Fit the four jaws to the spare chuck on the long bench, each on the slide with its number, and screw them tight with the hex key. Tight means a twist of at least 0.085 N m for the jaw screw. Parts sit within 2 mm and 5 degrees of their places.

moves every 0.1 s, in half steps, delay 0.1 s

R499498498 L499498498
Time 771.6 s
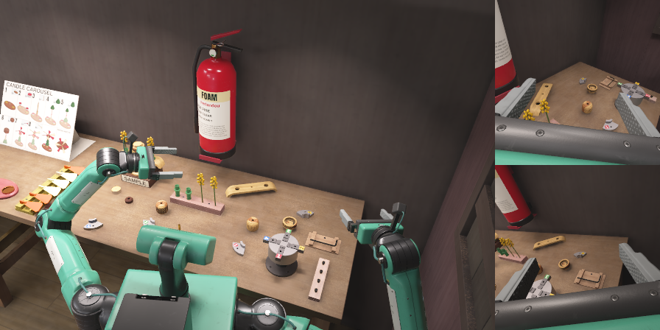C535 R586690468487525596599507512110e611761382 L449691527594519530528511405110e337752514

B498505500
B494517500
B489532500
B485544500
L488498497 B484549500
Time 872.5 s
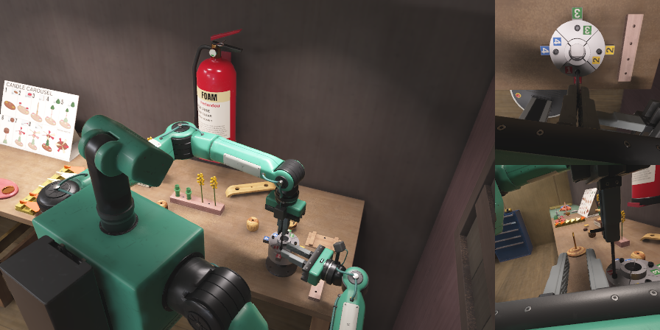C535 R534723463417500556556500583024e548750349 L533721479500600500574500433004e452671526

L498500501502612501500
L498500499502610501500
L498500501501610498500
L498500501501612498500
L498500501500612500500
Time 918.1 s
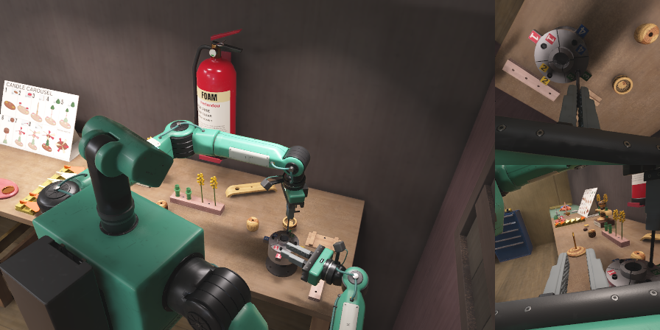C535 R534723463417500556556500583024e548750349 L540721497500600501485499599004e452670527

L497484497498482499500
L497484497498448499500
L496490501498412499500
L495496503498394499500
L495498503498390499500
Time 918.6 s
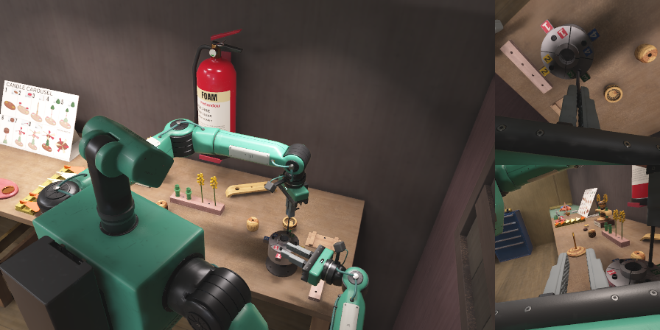C535 R534723463417499556556500583024e548750349 L540719497500600500443500582004e451668527

L496498501500390500500e503490497
L496498499500390500500
L496498499500392500500
L496498499500392500500
L496498501501390498500
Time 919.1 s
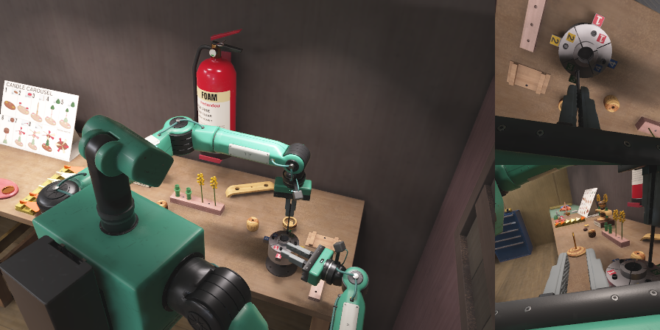C535 R534723463417499556556500583024e548750349 L540719497500600500400500495004e451666527

L494498498501390498500
L494498498498390499500
L496498499498390499500
L496498499500390500500
L497498497500392500500e502484494
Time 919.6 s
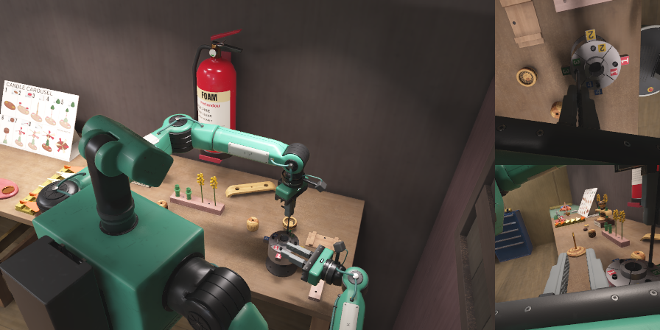C535 R534723463417500556556500583024e548750349 L539719497500600500451500413004e451664527

L497498497500392500500
L497496497500390500500
L497498497501390498500
L496498499500390500500
L498498499500390500500
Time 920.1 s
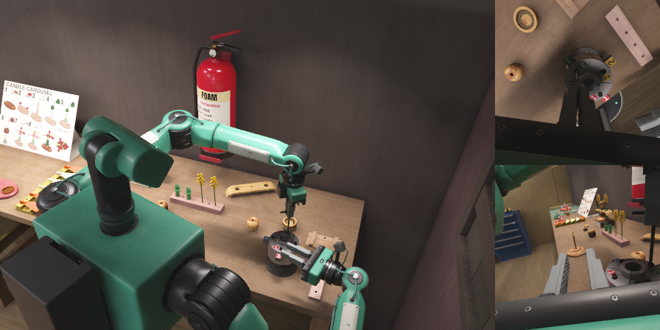C535 R534723463417500556556500583024e548751349 L539719497500600500547500412004e451660526

L498498499500390500500
L499498498500392500500
L498498499500392500500
L498496499500390500500
L498498499501390498500
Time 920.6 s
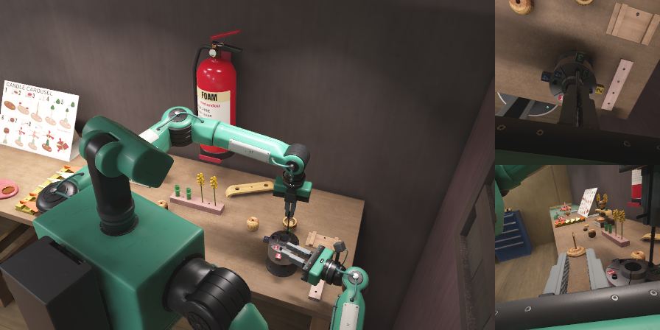C535 R534723463417500556556500583024e548751349 L540719497500600500600500493004e451656525

L498498499501390498500
L498498499498398499500
L498498501498436499500
L498498501500476500500
hold
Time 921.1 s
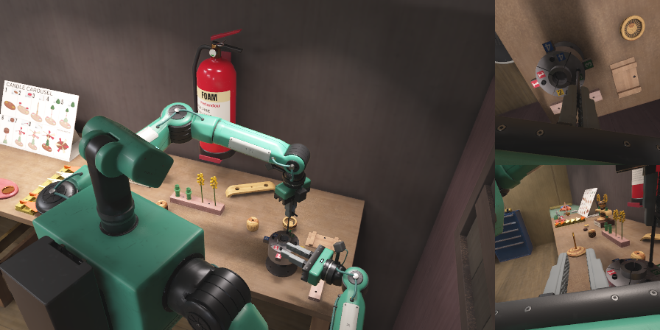C535 R534723463417499556556500583024e548751349 L540719497500600500576500566004e451653524

hold
L496506499
L496514499500508500500
L496512499500544500500
L496504499500586500500
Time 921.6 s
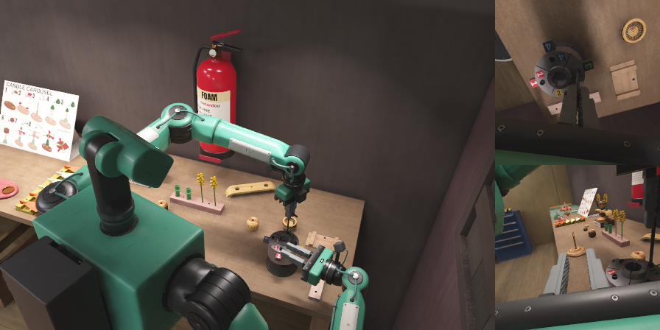C535 R534723463417500556556500583024e548750349 L540721497500600500579500562004e451655524

L494500498500606500500
L494500498500610500500
L496500499500612500500
L496500499500612500500
L496500499500612500500
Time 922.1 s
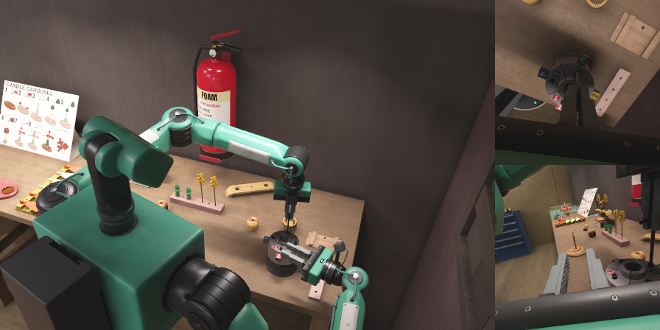C535 R534723463417500556556500583024e548751349 L540721497500600500595500470004e451659525

L496500499500610500500
L496500499500612500500
L496500499498612499500
L496500499498612499500
L496500499500612500500
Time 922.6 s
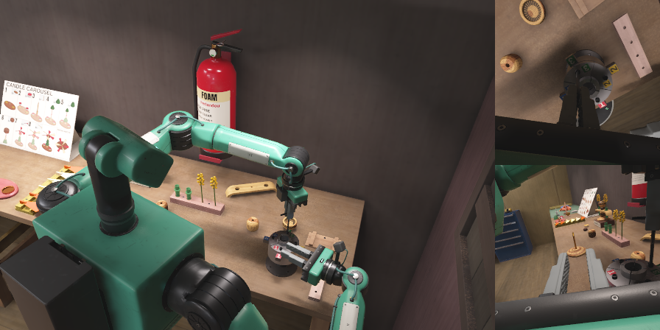C535 R534723463417500556556500583024e548751349 L539721497500600500525500403004e451663526

L498500499500610500500
L498500499498610499500
L498500499498612499500
L498500499498612499500
L499500498500612500500
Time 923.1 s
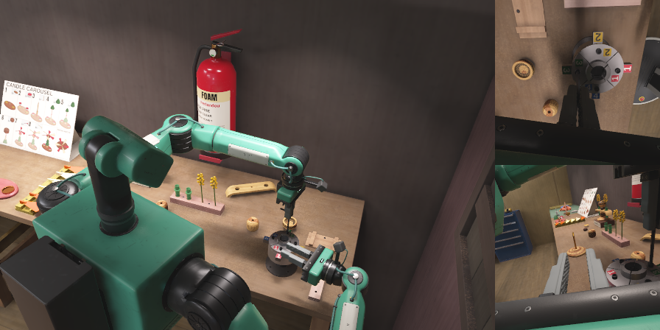C535 R534723463417500556556500583024e548751349 L539721498500600501430500428004e451666527

L499500498500612500500
L499500498498610499500
L499500498498610501500
L499500498498612501500
L499500496500612500500
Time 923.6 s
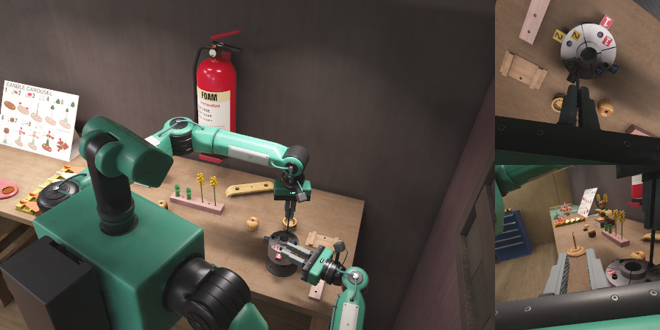C535 R534723463417500556556500583024e548751349 L540721498500600501402500521004e451668527

L499500496498610499500
L499500496498610499500
L499500496498612501500
L497500495500604500500
L497500495500566500500
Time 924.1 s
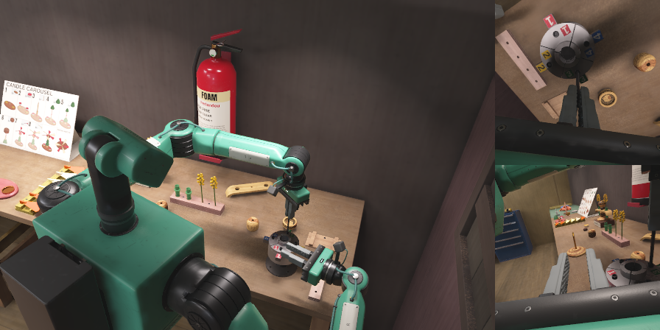C535 R534723463417500556556500583024e548750349 L540721498500600500466499594004e452669527

L497500497498526499500
hold
hold
L497490497498494499500
L497484497498482499500
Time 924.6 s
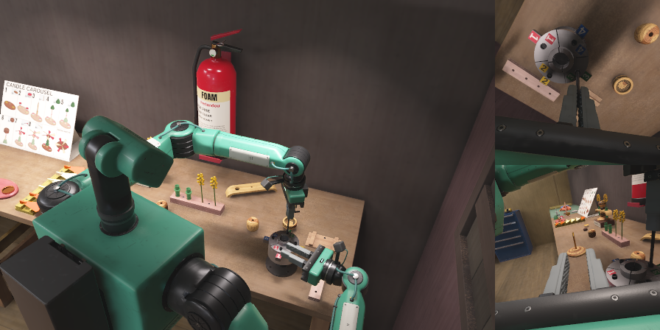C535 R534723463417500556556500583024e548751349 L540721497500600501485499599004e451669527

L497484497498446499500
L496492501500410500500
L497496503500394500500
L498498501500392500500
L496498501500392500500e499486498
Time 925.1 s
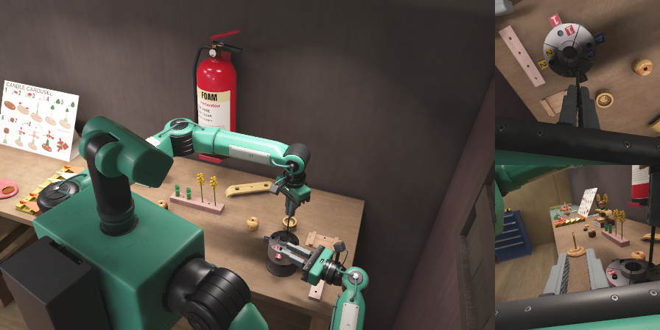C535 R534723463417500556556500583024e548751349 L540719497500600500427500568004e452667527

L494498498501390498500
L494498498501390498500
L494498498498390499500
L496498501498390499500
L496498501500390500500
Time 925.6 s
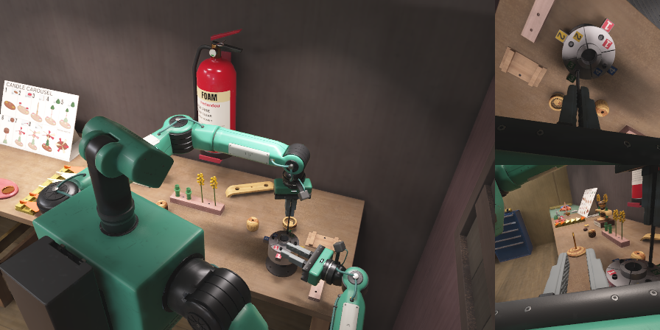C535 R534723463417500556556500583024e548751349 L540719497500600500403500475004e451664527

L496498499501390498500
L497498497501392498500
L496498499500392500500
L496498499500390500500
L496498499500390500500
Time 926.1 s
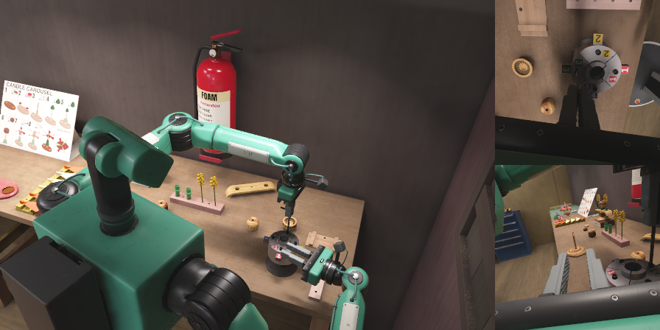C535 R534723463417500556556500583024e548751349 L539719497500600500469500405004e451662526

L497498497500390500500
L497496497501390498500
L496496499501392498500
L496498499500392500500
L499498498498390499500
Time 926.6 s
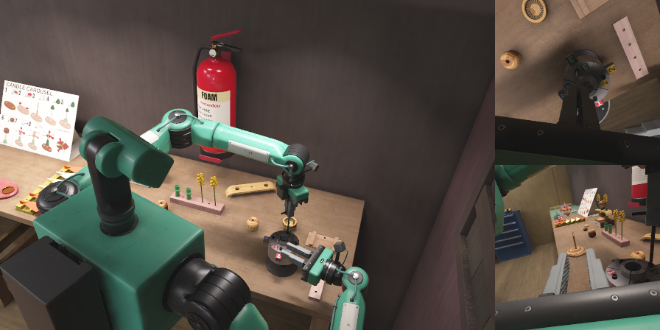C535 R534723463417500556556500583024e548751349 L539719497500600500564500423004e451659526

L499498498498390499500
L498498499500390500500
L498498499500390500500
L498498499500390500500
L498498499500392500500e505478489
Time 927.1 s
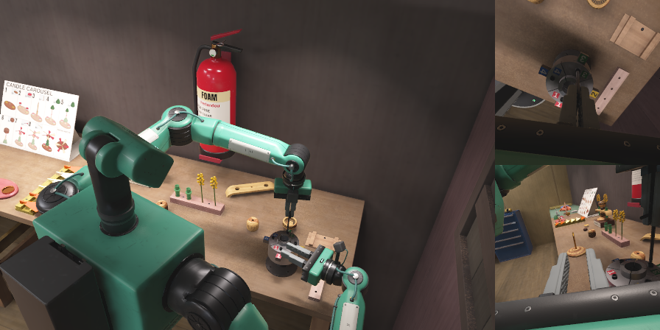C535 R534723463417499556556500583024e548751349 L540719497500600500599500513004e451655524

L498496499500398500500
L498496499501436498500
L496498501500476500500
L496498501500496500500
hold
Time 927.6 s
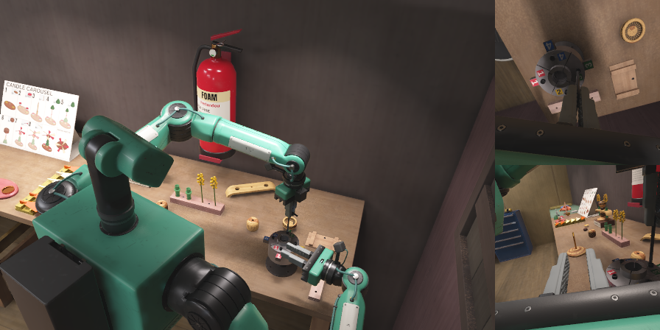C535 R534723463417499556556500583024e548750349 L540719497500600500575500566004e451651523

L498500499
L498506501
L498514501500508500500
L496510501500546500500
L494504498500586500500
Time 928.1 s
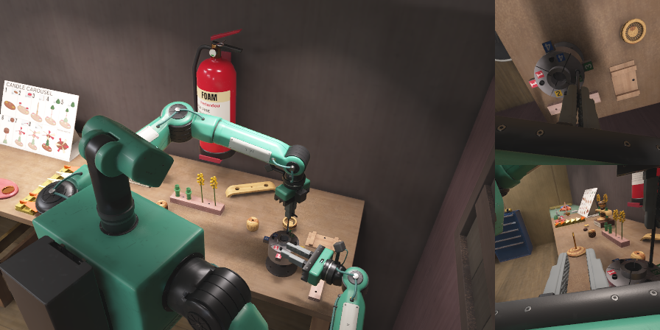C535 R534723463417499556556500583024e548750349 L540721497500600500579500562004e451653523

L494500498500606500500
L496500499500610500500
L496500499500610500500
L496500499502610501500
L496500499501612498500
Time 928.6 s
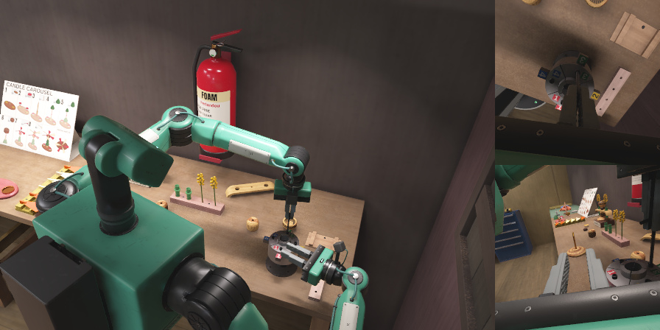C535 R534723463417500556556500583024e548750349 L540721497500600500595500470004e451658525

L496500501500612500500
L496500501500610500500
L496500499500610500500
L496500499500610500500
L496500501500610500500
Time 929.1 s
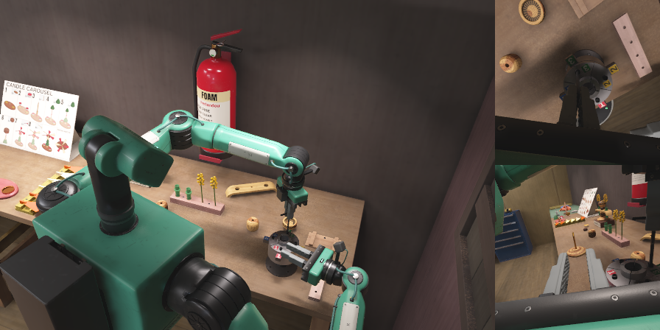C535 R534723463417500556556500583024e548750349 L539721497500600500525500403004e451662526

L496500501500612500500
L498500501500612500500
L498500499500610500500
L498500499500610500500
L498502499500610500500
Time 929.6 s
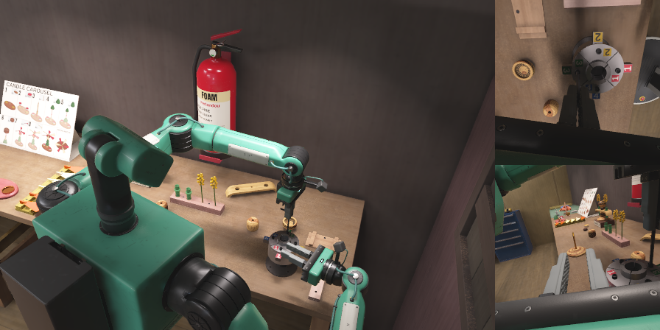C535 R534723463417500556556500583024e548750349 L539721498500600501430500428004e451665527

L498502499500610500500
L498502499500612500500
L498502499499612502500
L499502498499610502500
L499502498500610500500
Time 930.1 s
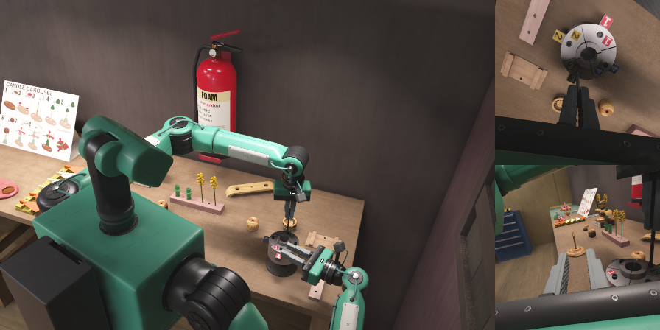C535 R534723463417500556556500583024e548750349 L540722498500600501402500522004e451667527

L499500498500610500500
L499500498499610502500
L499500498499610502500
L499500498500604500500
L497500497498566499500
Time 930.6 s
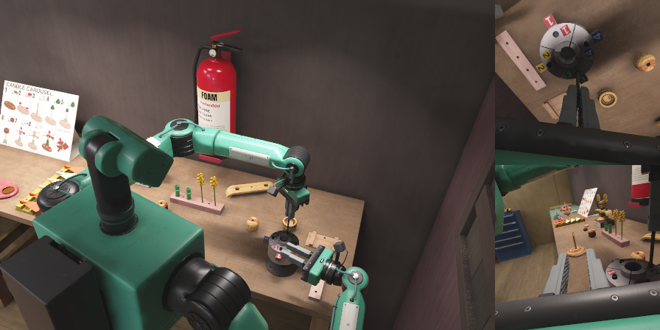C535 R534723463417499556556500583024e548750349 L540722498500600501466499594004e452669527

L497500497498524499500
L497500497500504500500
hold
hold
L498492499498494499500
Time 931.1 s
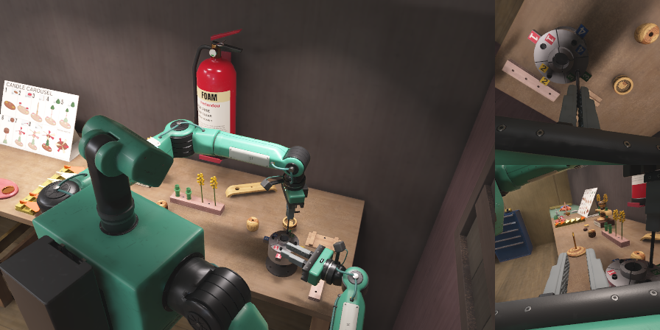C535 R534723463417500556556500583024e548750349 L540722497500600501486499599004e452669527

L498484499498482499500
L496484499498448499500
L496492499500416500500
L496498501500400500500
L496498501501396498500
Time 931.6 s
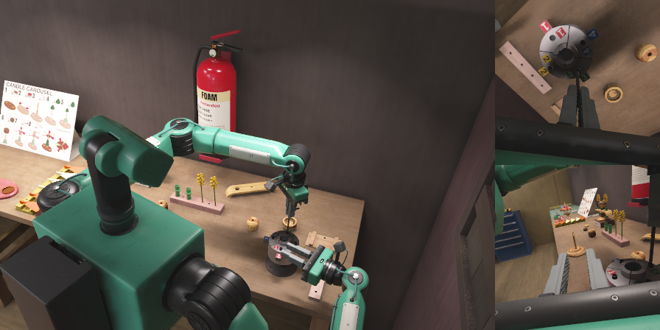C535 R534723463417500556556500583024e548750349 L540720497500600500444500583004e451667527

L496498501501396498500
L496498501498396499500
L496498501498396499500e501492498
L494498500500398500500
L494496498501398498500
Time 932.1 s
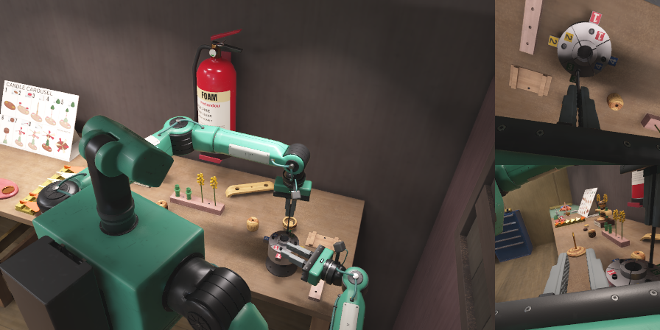C535 R534723463417500556556500583024e548750349 L540720498500600500400500502004e451665527

L494498498501396498500
L496498499500396500500
L496498499498396499500
L497498497500396500500
L496498499500396500500
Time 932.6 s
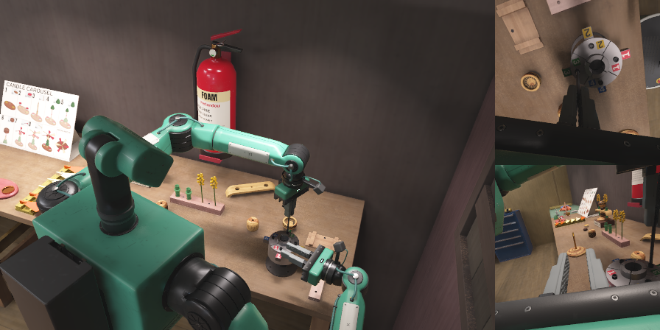C535 R534723463417499556556500583024e548750349 L539720498500600500440500420004e451663527

L497496497501398498500
L496496499501398498500e501486496
L496498499500396500500
L497498497498396499500
L499498498500396500500
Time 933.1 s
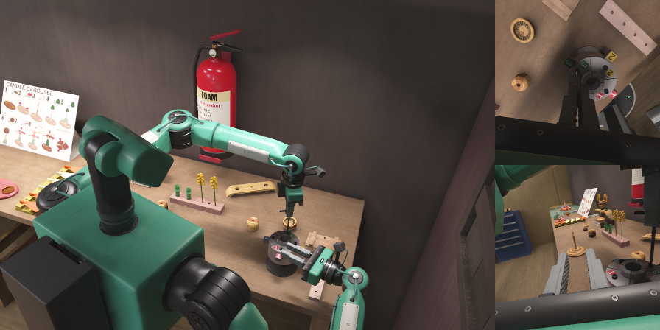C535 R534723463417500556556500583024e548750349 L539720497500600500530500405004e451660526

L498498499500396500500
L499498498501398498500
L498498499501404498500
L496498499500438500500
L496498499
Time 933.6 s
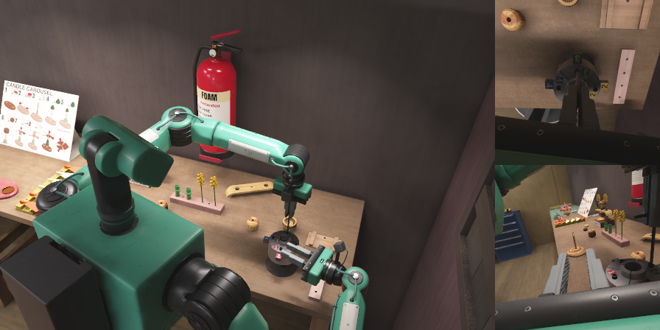C535 R534723463417500556556500583024e548750349 L540720497500600500593500464004e451657525

hold
hold
L498506499
L498514499500508500500
L496512499500544500500
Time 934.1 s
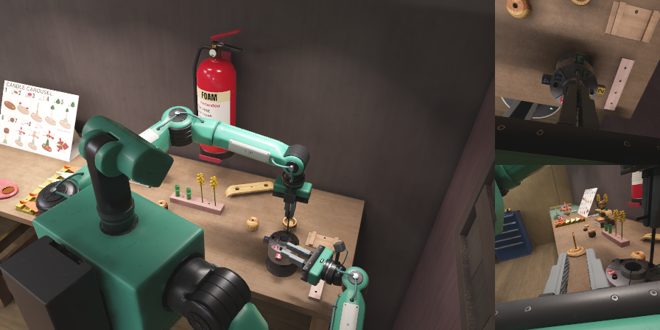C535 R534723463417500556556500583024e548750349 L540721497500600500594500466004e451658525

L496502499500584500500
L496500499500604500500
L496500499500610500500
L496500499498610499500
L496500499498610499500
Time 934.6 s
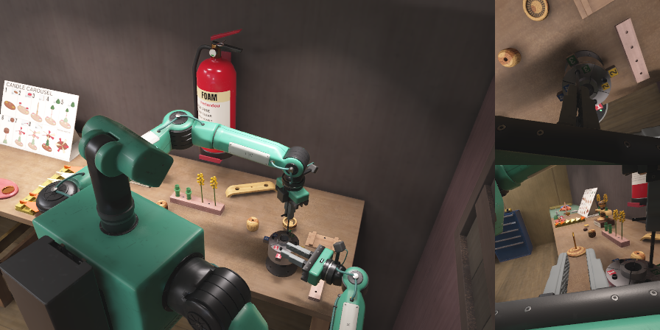C535 R534723463417500556556500583024e548750349 L539722497500600500524500403004e451661526

L496500499498610499500
L498500499500610500500
L498500499500610500500
L498500499498610499500
L498500499498612499500
